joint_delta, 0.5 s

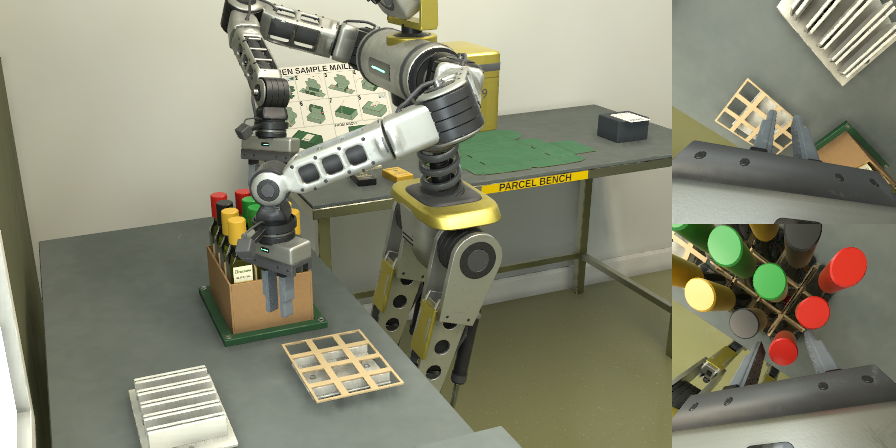R joints 110 19 -117 119 87 -55 49, 353 -8 975, 13 16 -98, 76 -64 0, 56. L joints 103 66 -123 93 -86 68 57, 437 391 922, 0 0 -100, 52 -85 0, 22. Torso joints 463. Base. Camera 714 1587 1522, -28 -89 -35, -95 31 -3

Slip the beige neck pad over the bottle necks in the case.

R536550560511594469452500 L500500500500500500500500 B500500500
